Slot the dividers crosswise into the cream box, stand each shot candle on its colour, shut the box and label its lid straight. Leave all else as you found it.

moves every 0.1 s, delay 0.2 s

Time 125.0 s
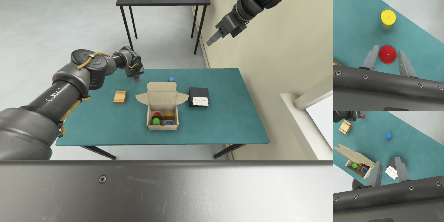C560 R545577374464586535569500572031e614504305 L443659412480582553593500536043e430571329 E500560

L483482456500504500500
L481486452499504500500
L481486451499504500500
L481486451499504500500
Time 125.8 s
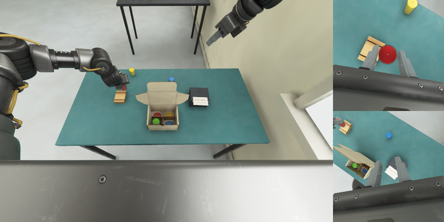C560 R545577374464586535569499572031e614504306 L429645375486582556597500525043e388554319 E500560

L502491451499504500500
L519495455499504500500e512494508
L533498461499504500500e538489524
L543500466499504501500e563486533
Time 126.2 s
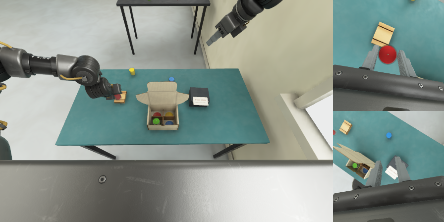C560 R545576374464586535569499572031e614504306 L431640355490582556598499518043e384551316 E500560

L545501469499503501500e581482535
L548501473499503501500e595477529
L549503477500504501500e597483519
L550503485500504501500e587487508
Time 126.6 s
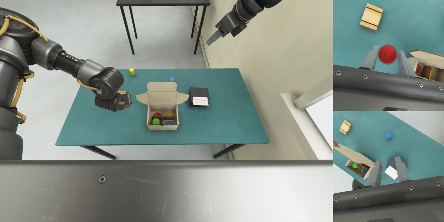C560 R545577374464587535569499572031e614504306 L449641341493582556599499513043e415544329 E500560

L552504493500505500500e573490500
L552504503500505500500e549497497
L551505509499504500500e532505497
L542504512499503500500e520506498
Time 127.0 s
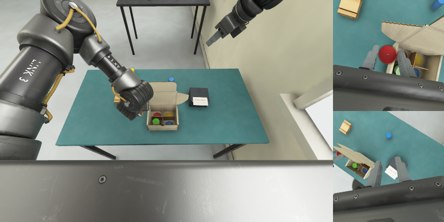C560 R545576374464586535569499572031e614504306 L471642339497582557600500506043e445540331 E500560

L531504512500503499500e513506499
L517502507
L506500502
hold
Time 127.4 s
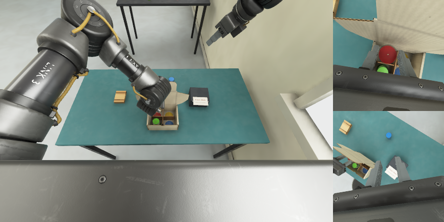C560 R545577374464586535569499572031e614504306 L485644343499583556600500502043e452543330 E500560

hold
L499511500
L498523500
L498530500500501501500
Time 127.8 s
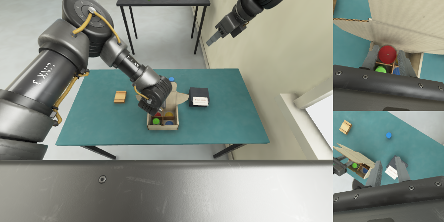C560 R545577374464586535569499572031e614504306 L485646343499583556600500502043e452544330 E500560

L499530500e492535500
L500530500e489538499
L499529500e488536498
L500522499e489530497
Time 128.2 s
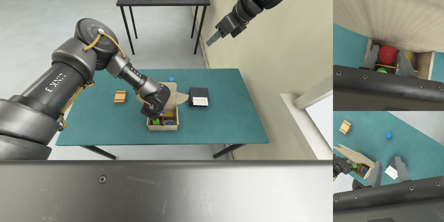C560 R545577374464586535569499572031e614504306 L485659343499583556600501501043e449559330 E500560

L500516499e491521498
L500508500
L500503500500500500510
L500500500500500500505
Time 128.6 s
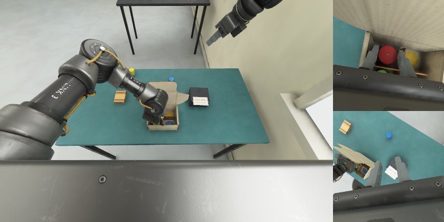C560 R545576374464586535569499572031e614504306 L485666343499583556600501501043e446567329 E500560

hold
hold
hold
hold
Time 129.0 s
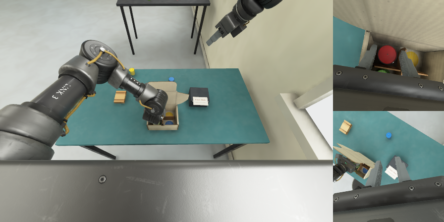C560 R545576374464586535569499572031e614504306 L485666343499583556600501501048e446567329 E500560

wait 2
L500486500
L500471500
L498462499
L494459499500501500500e498461504
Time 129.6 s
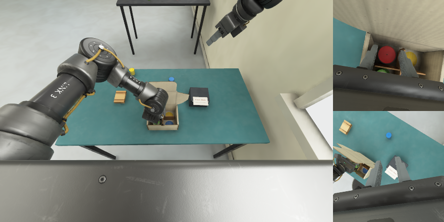C560 R545576374464586535569499572031e614504306 L485660343499583556600500501048e446563330 E500560

L482458499498505500500e478454504
L470459498496509501500e454456502
L463461499496512501500e435460497
L461463503496513500500
